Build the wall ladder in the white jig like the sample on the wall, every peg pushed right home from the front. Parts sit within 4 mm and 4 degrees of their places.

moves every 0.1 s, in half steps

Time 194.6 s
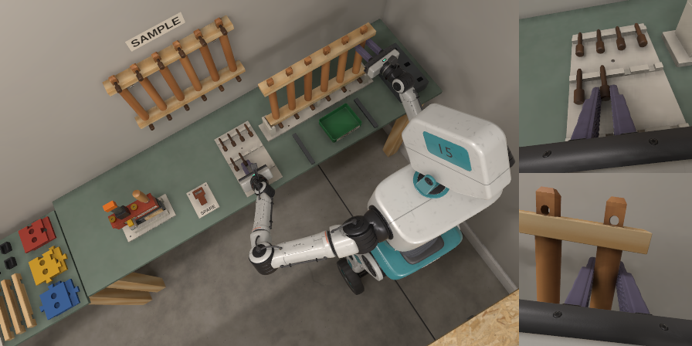C570 R553834500441500580580500559031e623873388 L437903398462564567587500549016e465823287

R500500500500500500490
R500500500500500500490 L500498500
R500500500500500500490 L498486499
L500466497
L506438495
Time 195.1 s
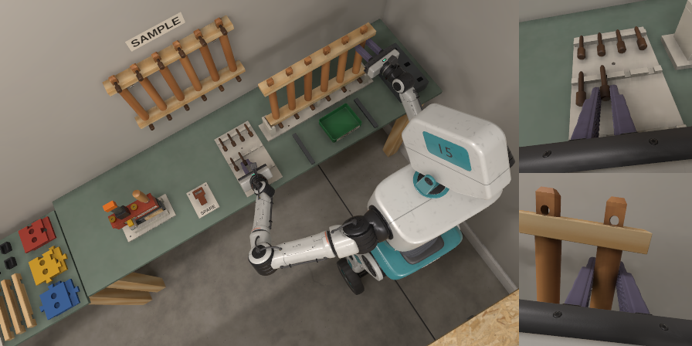C570 R553834500441500580580500559031e623873388 L436900398462564567587500549016e465822286

L515414491
L519402485
L525398484
L533398487501500498500
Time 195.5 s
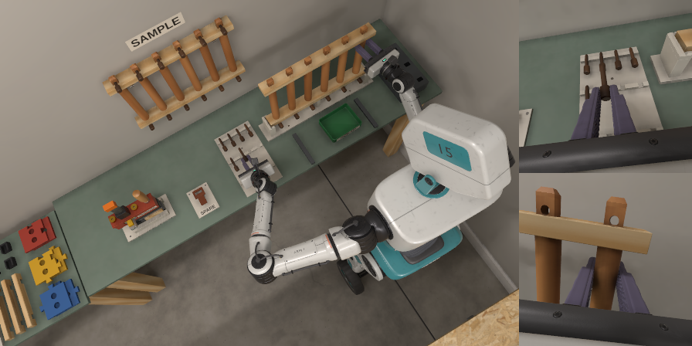C570 R553834500441500580580500559031e623873388 L441879395462564567587500549016e465813278

L538398494502500497500
L546404506502500494500
L555408514505500491500
L562412525506500489500
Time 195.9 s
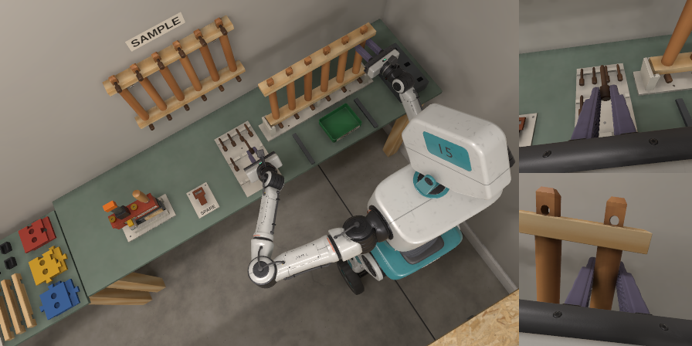C570 R553834500441500580580500559031e623873388 L451857395465564568587496549016e466808275

L567418531507500488500
L570420537508500486500
L570420537508500486500e486496547
L569420535507500488500e486490555
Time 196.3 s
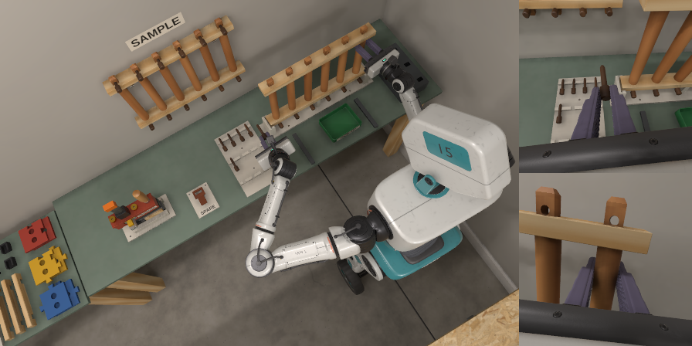C570 R553834500441500580580500559031e623873388 L464841401470564571586486549016e463808283

L570422537507502488500
L573424539508502486500
L577430542508500486500
L583442544507500488500
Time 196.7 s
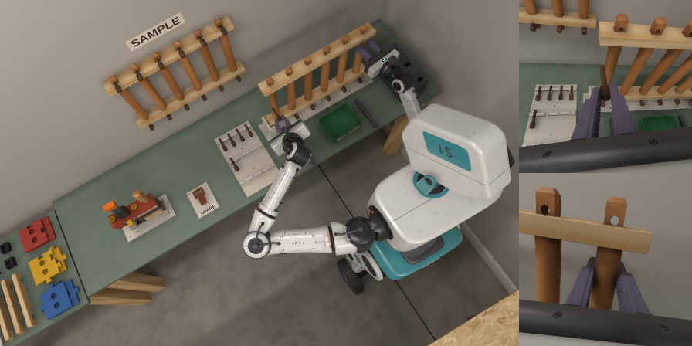C570 R553834500441500580580500559031e623873388 L482822411477562575584473547016e461806299

L589456549507500488500
L592472554507500491500e514484599
L593484557507500491500e521486600
L596494556507500491500e528490598
